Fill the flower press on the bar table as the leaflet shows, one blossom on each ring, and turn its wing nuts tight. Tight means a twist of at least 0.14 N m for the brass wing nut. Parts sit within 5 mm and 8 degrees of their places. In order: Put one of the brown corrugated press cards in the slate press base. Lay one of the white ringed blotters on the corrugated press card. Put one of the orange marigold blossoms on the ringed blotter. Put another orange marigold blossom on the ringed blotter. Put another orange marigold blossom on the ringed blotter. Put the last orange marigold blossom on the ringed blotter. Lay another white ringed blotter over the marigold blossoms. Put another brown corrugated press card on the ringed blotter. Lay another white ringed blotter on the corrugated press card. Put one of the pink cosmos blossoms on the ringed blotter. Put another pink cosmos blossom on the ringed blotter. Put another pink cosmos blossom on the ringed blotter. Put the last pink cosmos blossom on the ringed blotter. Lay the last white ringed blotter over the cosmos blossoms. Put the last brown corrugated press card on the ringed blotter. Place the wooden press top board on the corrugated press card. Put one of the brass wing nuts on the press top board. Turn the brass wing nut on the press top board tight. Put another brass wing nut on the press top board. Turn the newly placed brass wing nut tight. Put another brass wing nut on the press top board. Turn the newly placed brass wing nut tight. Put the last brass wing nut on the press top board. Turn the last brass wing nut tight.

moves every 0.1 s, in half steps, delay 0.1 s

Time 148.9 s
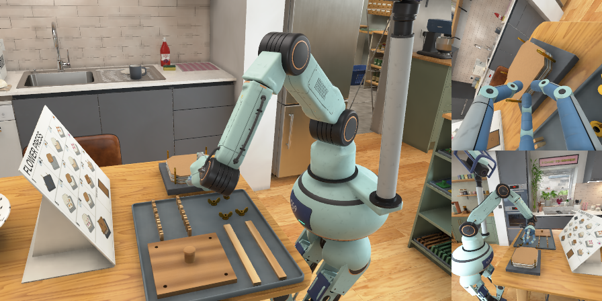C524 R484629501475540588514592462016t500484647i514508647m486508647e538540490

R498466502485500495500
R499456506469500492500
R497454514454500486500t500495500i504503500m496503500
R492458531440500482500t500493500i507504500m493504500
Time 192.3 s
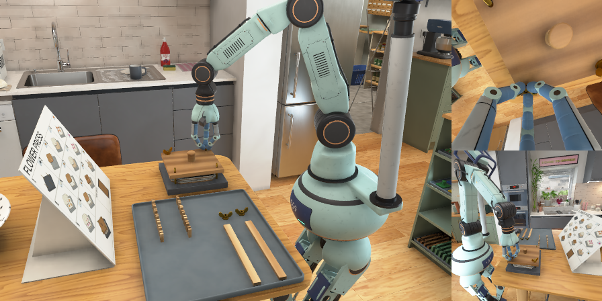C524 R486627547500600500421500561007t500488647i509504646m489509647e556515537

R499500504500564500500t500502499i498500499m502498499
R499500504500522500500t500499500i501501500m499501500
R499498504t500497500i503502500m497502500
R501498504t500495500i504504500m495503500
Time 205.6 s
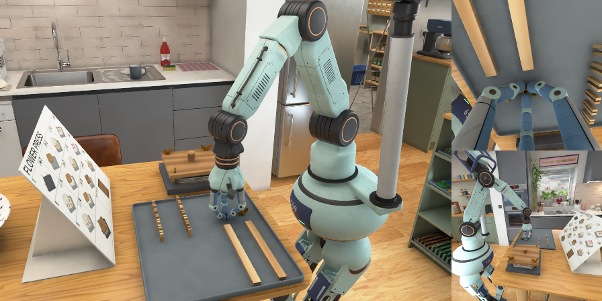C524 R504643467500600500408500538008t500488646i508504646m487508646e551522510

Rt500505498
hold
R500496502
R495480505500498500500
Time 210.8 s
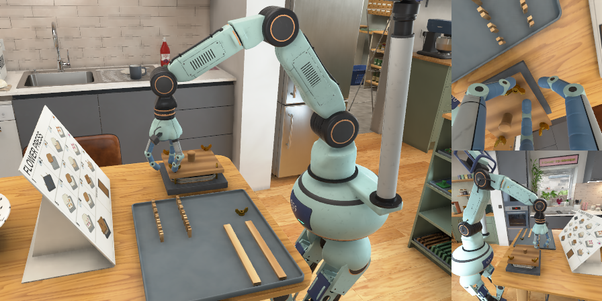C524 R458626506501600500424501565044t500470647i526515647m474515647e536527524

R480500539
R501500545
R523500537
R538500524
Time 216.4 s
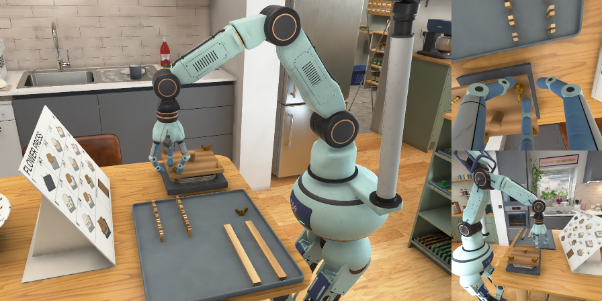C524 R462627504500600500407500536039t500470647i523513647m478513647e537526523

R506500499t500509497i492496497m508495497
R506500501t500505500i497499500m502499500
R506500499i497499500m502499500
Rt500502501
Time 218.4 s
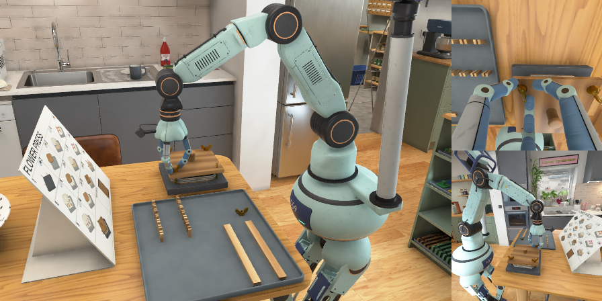C524 R463627508500600500526500597029t500475648i517510647m485516647e538525525

Rt500507497m494491500
Rt500508497m493490500
Rt500509497m493489500
R500500500500504500500t500509497m494491500
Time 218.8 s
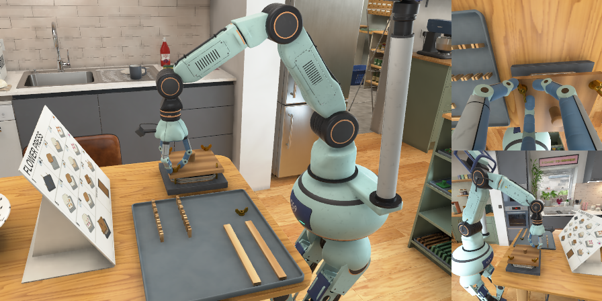C524 R463627508500600500528500596028t500476648i517510647m485515647e538525525

R500500500500512500500t500510496m494490500
R502500500500518500500t500510496m494490500
R502500500500514500500t500511496m493489500
Rt500512495m491486500
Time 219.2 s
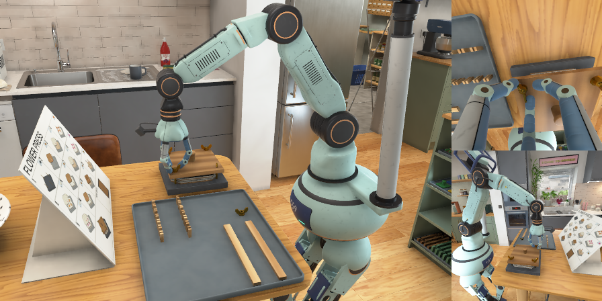C524 R463627508500600500535500594028t500476648i517510647m486516646e539525525

Rt500513495m490485500
Rt500514495m490484500
R500498500500500502500m489484500
R498498500500490502500t500515494m489483499
R498496498500480500500t500516494m489482499
R498480498500474500500t500516493m490483499
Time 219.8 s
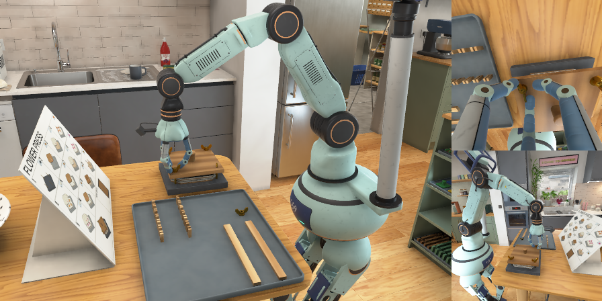C524 R463627508500600500532501595027t500476648i517510647m485515647e539525525

R506464493500472500500t500516493m490483499
R538456473500476500500t500515493m491481498
R574462448500474500500t500508496m493482497
R597482434500450500500t500493504m503502500
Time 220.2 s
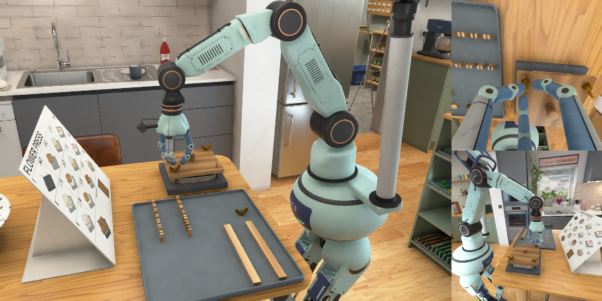C524 R466621505500600500511500599020t500491642i517510647m475501647e543522525

R606496430500422500500t500489505m508512501
R608510430500408498500t500489505m508513501
R606520432498406498500
R602538433498406498500
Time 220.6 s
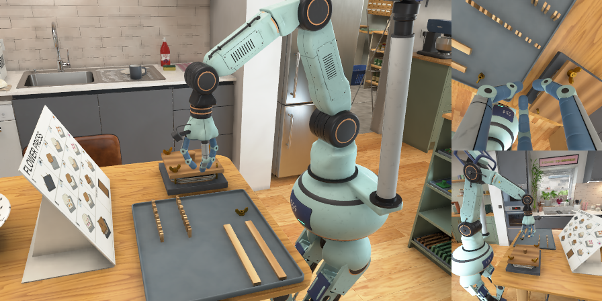C524 R488620490499600501460499592023t500483646i517510647m480507647e557516524

R592552439500410498500
R576556450500422498500
R559554461498436498500
R543544472498452498500
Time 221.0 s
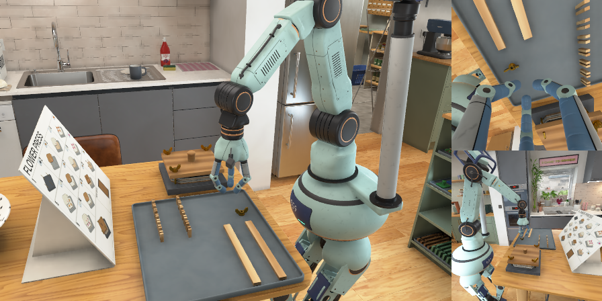C524 R508629477499600501412498548024t500480647i517510647m482510646e562514521

R530530482498466498500
R516516491498482498500
hold
R500500500
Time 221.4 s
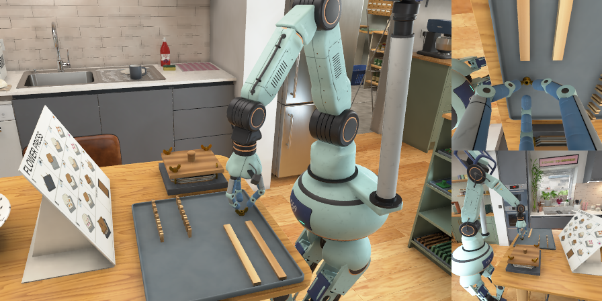C524 R515636472500600500403500523024t500480647i517510647m482510646e561516518

hold
hold
R500514498
R501526496
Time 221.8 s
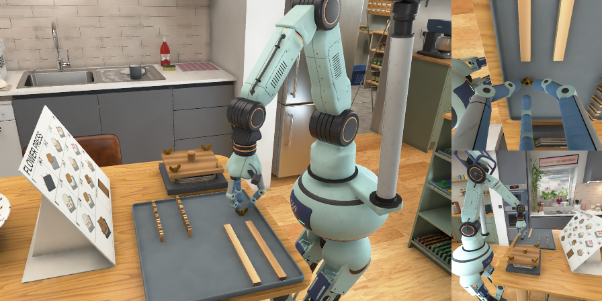C524 R515637472500600500403500523024t500480647i517510647m482510646e561516518

R500528498
R500524500t500505500i495498500m504498500
R500516500
R500508500t500505500i495497500m504498500
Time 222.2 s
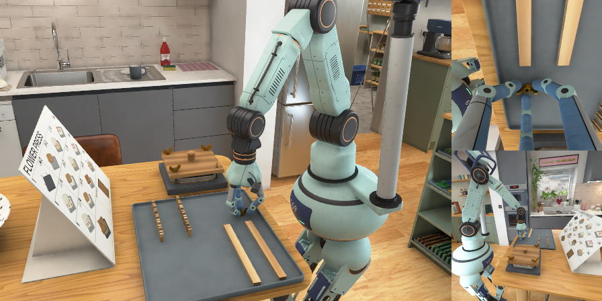C524 R515643472500600500403500523018t500483647i515509647m484508647e557517514

Rt500505500i495497500m505498500
R500502500t500505500i495497500m505498500
Rt500505500i495497500m501500500
Rt500500499i495497499
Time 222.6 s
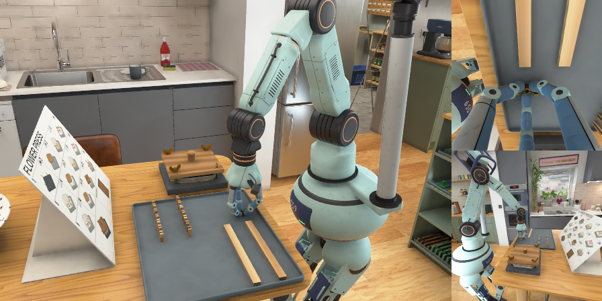C524 R515643472500600500403500523011t500488647i511506648m487507647e557518514

Rt500499499i494497499
Rt500503499i496498498m505497498
Rt500508498i492496496m510495496
Rt500509497i493496495
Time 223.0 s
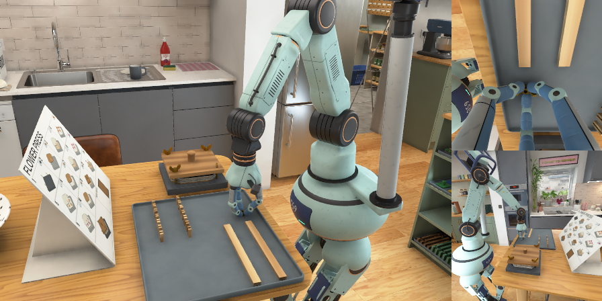C524 R515643472500600500403500523009t500488647i508505647m486508647e557518514

R500500500t500506498i495497497m507496497
Rt500505497i494497496m507495496
hold
Ri495498497
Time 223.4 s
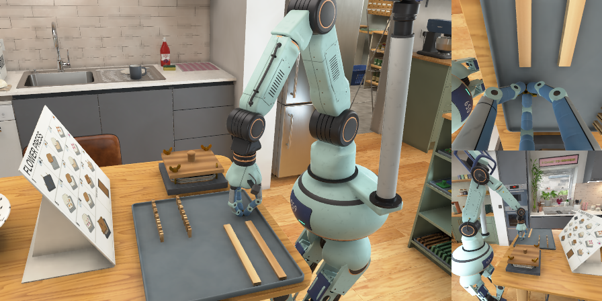C524 R515643472500600500403500523008t500489647i508504646m487508647e557518514

R500498500
R497484504500494500500
R496468509500484500500
R492458519500468500500
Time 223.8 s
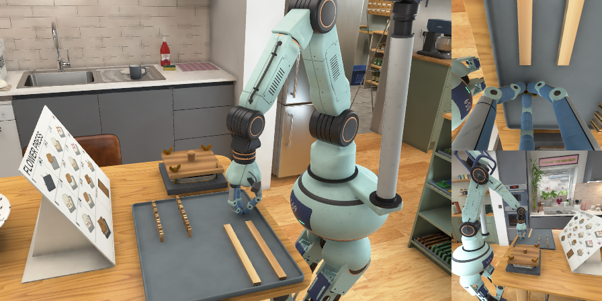C524 R515641472500600500402500520008t500489647i508505646m487508647e558517515

R488454528500452500500
R484448536500436500500t500506497i494497497m508494496
R481440545500424500500t500507497m509494496
R477442554500414500500
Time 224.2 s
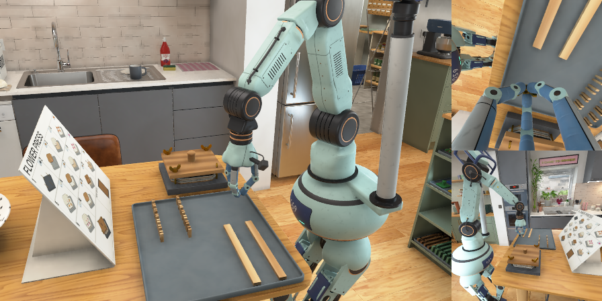C524 R511628481500600500404499472008t500489646i508505646m487508647e566513524

R470450565500404500500
R466466577502400500500m509494495
R465482583502404500500
R465492583502410500500
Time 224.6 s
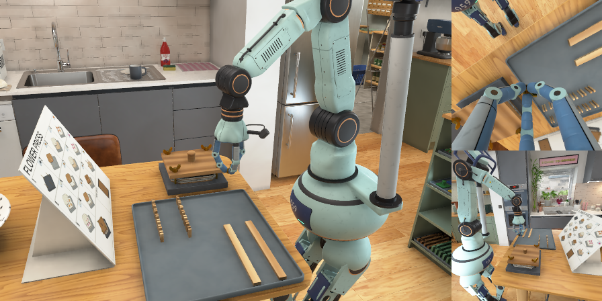C524 R505620497500600499447499415007t500489647i508505646m487508647e571511530

R466500575502418500500
R470502565502430500500
R477502552502446500500
R484502540502458500500
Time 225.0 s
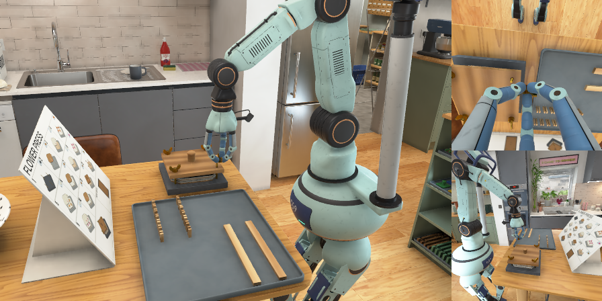C524 R499620510500600499493499400007t500489647i508505646m487508647e570511531

R488502526502470500500
R493500515502484500500
Ri493498497m509493495
hold
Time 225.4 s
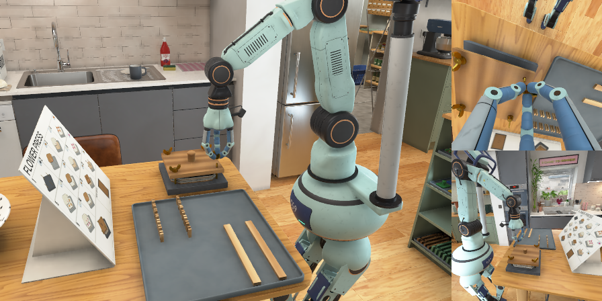C524 R497620515500600500512500401007t500489647i508505646m487508647e569511532

hold
hold
R501516504
R502530509
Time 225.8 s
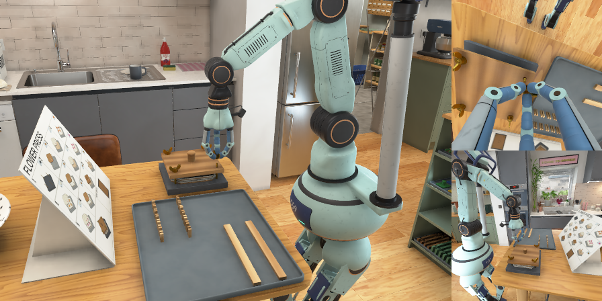C524 R497620515500600500512500401007t500489647i508505647m487508647e569511532

R501524506
R500514502
R500508500
R500506500
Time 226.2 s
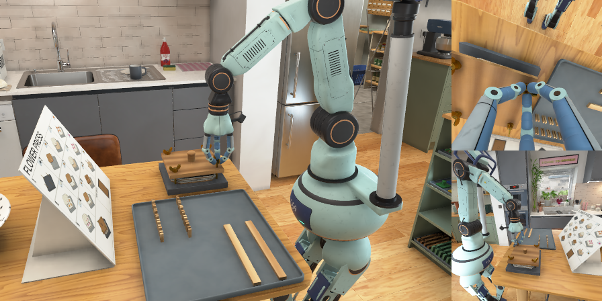C524 R497625516500600500512500401007t500489647i508505647m487508647e566512531

R500506502
R500506502
R500504500
hold
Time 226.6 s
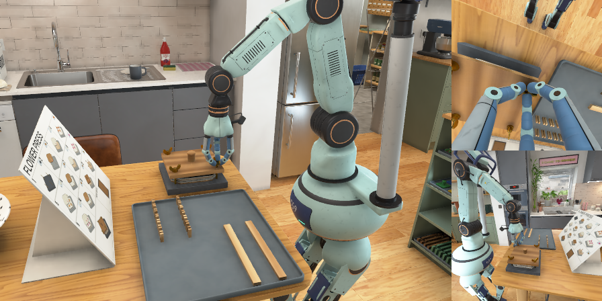C524 R497626517500600500512500401007t500490647i508505647m487508647e566512531

hold
R500504500
R500506500500508500500
R500504498500546500500
R500504498500588500500i495498497m509494495
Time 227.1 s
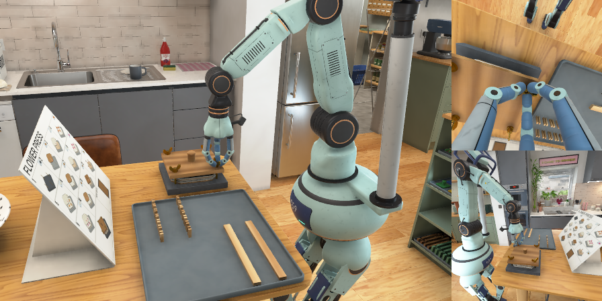C524 R497627516500600500505500400007t500489647i508505647m487508647e565512531

R498504498500608500500
R498504498500602500500t500505498i495499498m506494497
R498502498500566498500t500502499i498500499m502498499
R496500497t500499500i500501500m498500500
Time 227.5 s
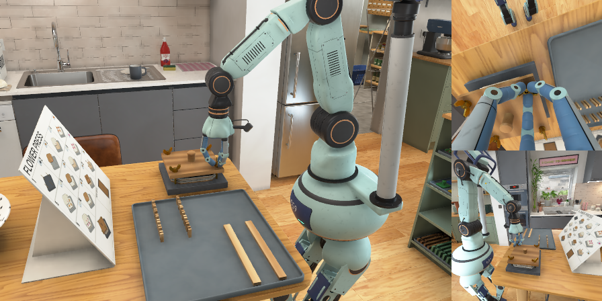C524 R497627516499600500438500422008t500489647i509504647m488509647e565512531

R496500499500504500500t500497500i502502500m497501500
R496498499t500495500i504504500m495502500
R496498497t500483499i516512500m485507500
R496498497t500482499i518514499m488505500
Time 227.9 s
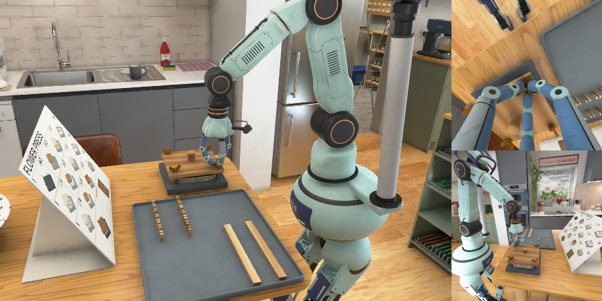C524 R496627516500600500434500425015t500485647i513505647m485511647e565513531

R496496499t500487500i518514499
R496496499t500496500i507505500m497501500
Ri500499501
R499498496i496497501
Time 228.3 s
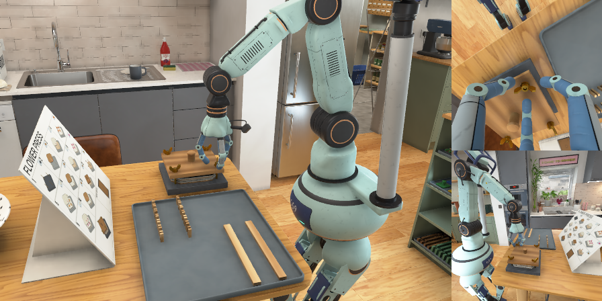C524 R496626515500600500434500425047t500469647i530518646m474515647e564513531

R504498478
R506500460
R493500454
R476500460
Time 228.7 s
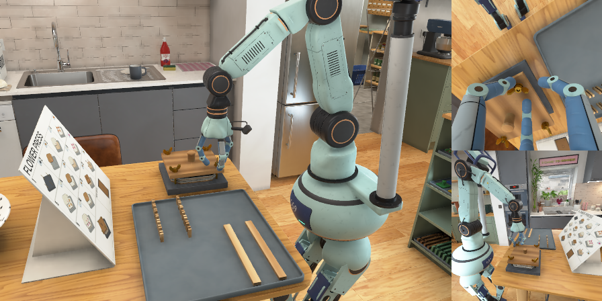C524 R496626509500600500434500425044t500470647i526515647m474515647e563513529

R461502480
R457502501
R463500523
R478500538t500502500
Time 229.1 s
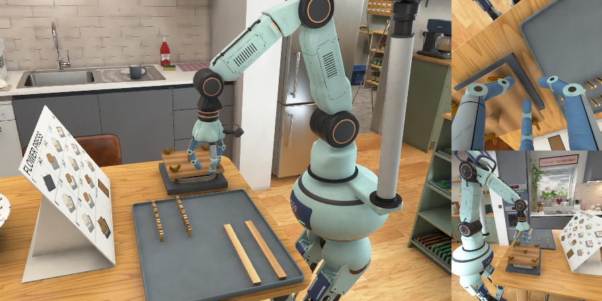C524 R488626507500600500434500425044t500470647i526515647m474515647e557515528

R499500543
R521502539500500500500
R538502522
R546500503t500497501
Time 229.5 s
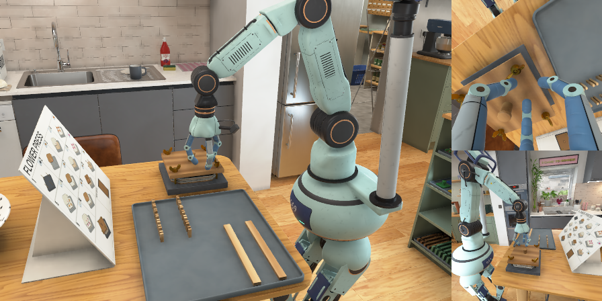C524 R488626514500600500434500425041t500473646i526515647m474515647e558515529

R541500482t500496501
R526500464
R503500456t500497500
R482500458
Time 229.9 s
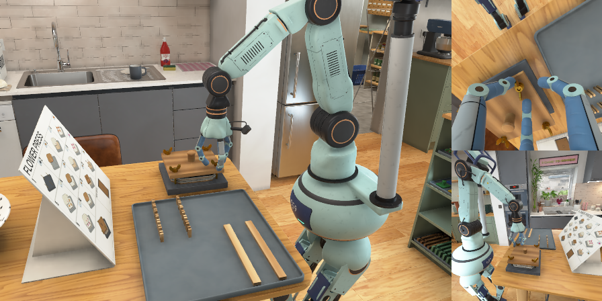C524 R496626510500600500434500425045t500468647i526515647m474515647e563513529

R464502474t500501500
R454502495t500504499
R459500518t500505499
R472500535t500506499
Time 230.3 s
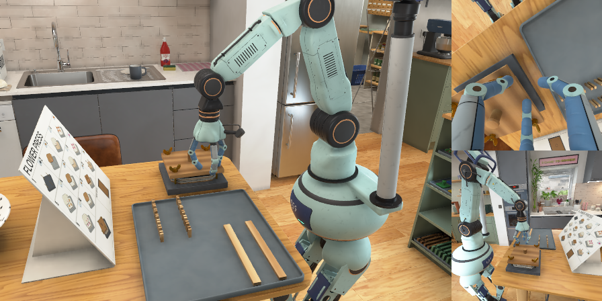C524 R490626506500600500434501425046t500466648i526515647m474515647e558515527

R493500543t500503499
R516502542
R535502528
R545502509t500497501
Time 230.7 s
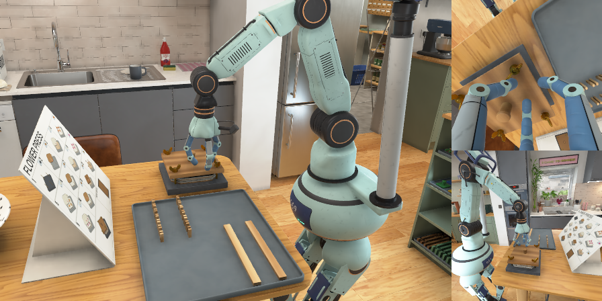C524 R488626514500600500434500425041t500474645i526515647m474515647e558515529

R542500486t500496502
R529500467t500496502
R509500457t500497501
R487500456
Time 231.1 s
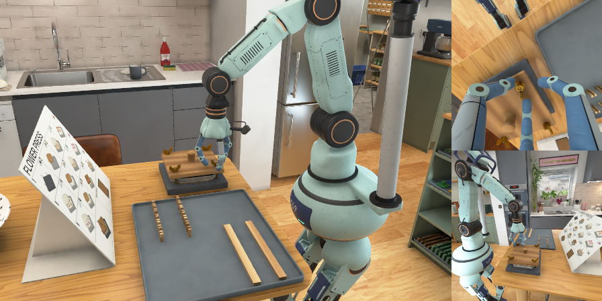C524 R496627512500600500434500425043t500470647i526515647m474515647e564513530

R467500471
R455502489t500502499
R457502512t500503499
R467500530t500504499
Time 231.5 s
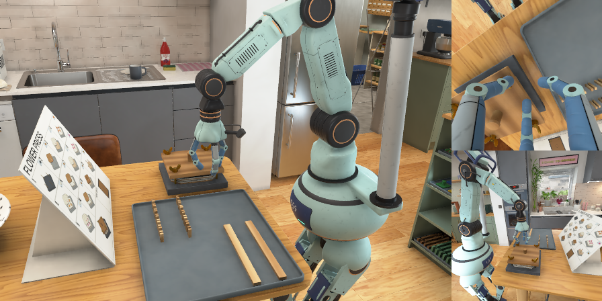C524 R489627506500600500434500425045t500467647i526515647m474515647e557515527

R489500543t500503499
R511500545
R530500533
R542502513
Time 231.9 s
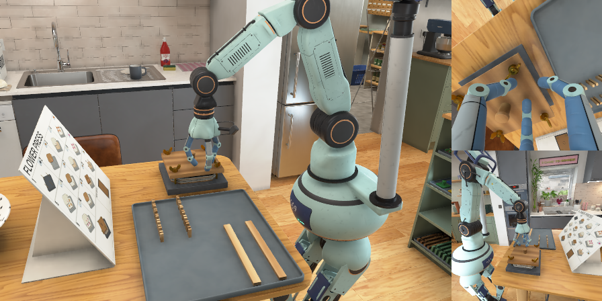C524 R487626514500600500434500425041t500473646i526515647m474515647e557515529

R543502490t500497501
R535500470t500497501
R515500458t500497501
R493500456
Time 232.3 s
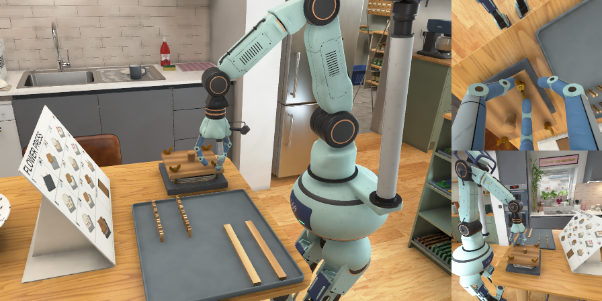C524 R496627511500600500434500425044t500470647i526515647m474515647e563513529

R470500467
R458502485
R458502508t500503500
R463500523t500504499
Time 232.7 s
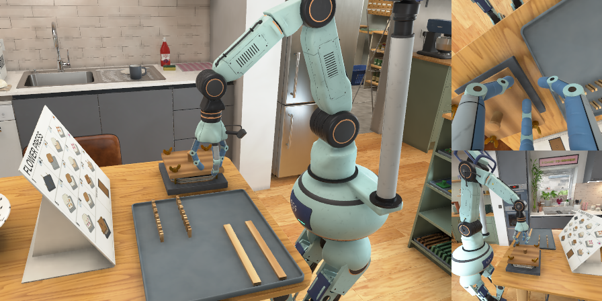C524 R491627506500600500434501425046t500467647i526515647m474515647e559515527

R478500520t500504499
hold
hold
hold
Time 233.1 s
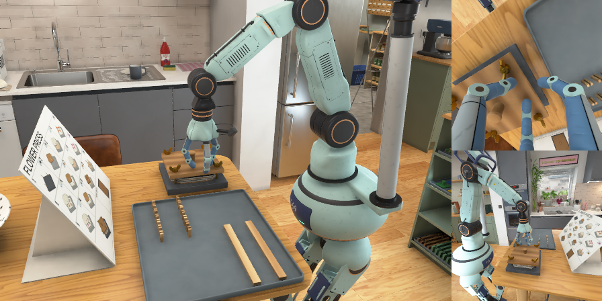C524 R486627509500600500434500425042t500472646i526515647m474515647e555516528

R506500522
R512500539t500498501
R527500536
R541502519t500496501
